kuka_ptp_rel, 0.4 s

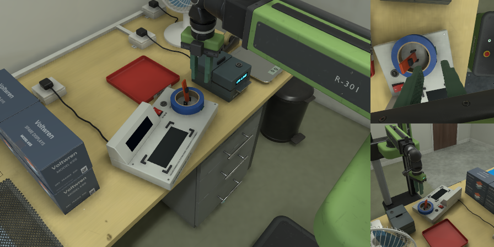R joints 7 51 0 -90 67, 617 -70 931, 0 0 -100, -96 -28 0, 31. Torso joints 687. Camera 142 517 1540, 46 -50 -74, -74 -67 0

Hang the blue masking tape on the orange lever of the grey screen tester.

END
